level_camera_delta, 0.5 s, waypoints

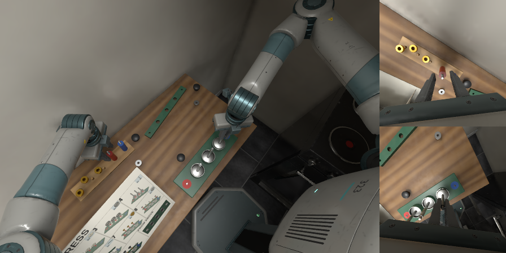R 184 729 294, 0 100 0, 99 0 16, 11. L -288 775 228, 0 100 0, 1 0 100, 46. Base. Camera 876, 5 91 41, 100 -6 0

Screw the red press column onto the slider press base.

R500518500500500500489 L500532500500501500500 B500500500
